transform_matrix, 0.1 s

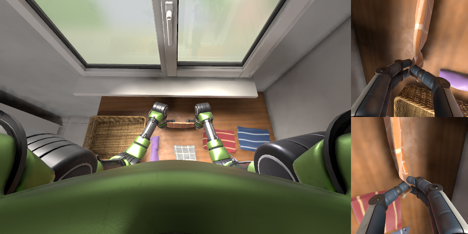R 408 -156 129, 33 0 -94, 94 -1 33, 0, tips 0 -10 145, 12 2 147, -12 3 147. L 408 87 129, 32 0 -95, -95 1 -32, 0, tips 0 10 145, 12 -3 147, -12 -2 146. Base. Head 0 69. Camera 88 0 1054, 36 0 -93, 0 -100 0
right matrix: 0.008 0.944 0.330 0.408 1.000 -0.007 -0.004 -0.156 -0.002 0.330 -0.944 0.129; gripper: 0.000; thumb: 0.000 -0.010 0.145; index: 0.012 0.002 0.147; middle: -0.012 0.003 0.147
left matrix: -0.008 -0.946 0.323 0.408 -1.000 0.009 0.003 0.087 -0.005 -0.323 -0.946 0.129; gripper: 0.000; thumb: 0.000 0.010 0.145; index: 0.012 -0.003 0.147; middle: -0.012 -0.002 0.146
base: 0.000 0.000 0.000
head: -0.001 1.200

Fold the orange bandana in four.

right matrix: 0.008 0.944 0.329 0.390 1.000 -0.007 -0.004 -0.156 -0.001 0.329 -0.944 0.111; thumb: 0.000 0.011 0.134; index: 0.012 -0.015 0.137; middle: -0.012 -0.013 0.138
left matrix: -0.008 -0.944 0.329 0.390 -1.000 0.009 0.003 0.087 -0.006 -0.329 -0.944 0.111; thumb: 0.000 -0.010 0.134; index: 0.012 0.014 0.138; middle: -0.012 0.014 0.138
